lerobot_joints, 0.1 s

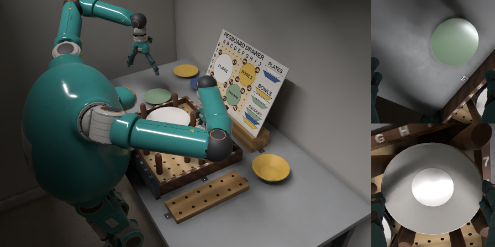R joints 75 63 -60 117 -94 92 -10, 408 -187 101, 3 1 -100, -20 -98 -1, 126, tips 0 -77 145, 12 72 146, -12 71 145. L joints 102 93 -91 122 -76 80 -15, 367 326 164, 0 1 -100, 47 -88 -1, 126, tips 0 83 141, 12 -82 142, -12 -82 142. Torso joints 482. Base. Camera -150 -1045 974, 37 69 -62, 87 -49 -2
{"right_j1.pos": 75.0, "right_j2.pos": 62.7, "right_j3.pos": -59.9, "right_j4.pos": 116.6, "right_j5.pos": -93.9, "right_j6.pos": 91.8, "right_j7.pos": -9.6, "right_grip.pos": 100, "right_thumb_x.pos": 0.0, "right_thumb_y.pos": -77.3, "right_thumb_z.pos": 144.6, "right_index_x.pos": 11.5, "right_index_y.pos": 71.9, "right_index_z.pos": 146.1, "right_middle_x.pos": -11.5, "right_middle_y.pos": 71.2, "right_middle_z.pos": 145.2, "left_j1.pos": 102.4, "left_j2.pos": 93.3, "left_j3.pos": -91.1, "left_j4.pos": 121.9, "left_j5.pos": -76.1, "left_j6.pos": 80.0, "left_j7.pos": -14.8, "left_grip.pos": 100, "left_thumb_x.pos": 0.0, "left_thumb_y.pos": 82.8, "left_thumb_z.pos": 141.3, "left_index_x.pos": 11.5, "left_index_y.pos": -82.0, "left_index_z.pos": 142.2, "left_middle_x.pos": -11.5, "left_middle_y.pos": -81.7, "left_middle_z.pos": 142.4, "t1.pos": 482.5, "forward.pos": 0.0, "left.pos": 0.0, "turn_left.pos": 0.0}

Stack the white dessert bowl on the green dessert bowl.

{"right_j1.pos": 74.0, "right_j2.pos": 62.4, "right_j3.pos": -60.5, "right_j4.pos": 116.6, "right_j5.pos": -95.2, "right_j6.pos": 91.0, "right_j7.pos": -9.6, "right_grip.pos": 93, "right_thumb_x.pos": 0.0, "right_thumb_y.pos": -68.2, "right_thumb_z.pos": 148.2, "right_index_x.pos": 11.5, "right_index_y.pos": 66.4, "right_index_z.pos": 147.8, "right_middle_x.pos": -11.5, "right_middle_y.pos": 62.2, "right_middle_z.pos": 147.9, "left_j1.pos": 102.4, "left_j2.pos": 93.3, "left_j3.pos": -91.1, "left_j4.pos": 121.9, "left_j5.pos": -76.1, "left_j6.pos": 80.0, "left_j7.pos": -14.7, "left_grip.pos": 100, "left_thumb_x.pos": 0.0, "left_thumb_y.pos": 82.7, "left_thumb_z.pos": 141.3, "left_index_x.pos": 11.5, "left_index_y.pos": -82.1, "left_index_z.pos": 142.0, "left_middle_x.pos": -11.5, "left_middle_y.pos": -81.6, "left_middle_z.pos": 142.2, "t1.pos": 482.6, "forward.pos": -0.1, "left.pos": -0.1, "turn_left.pos": 0.0}
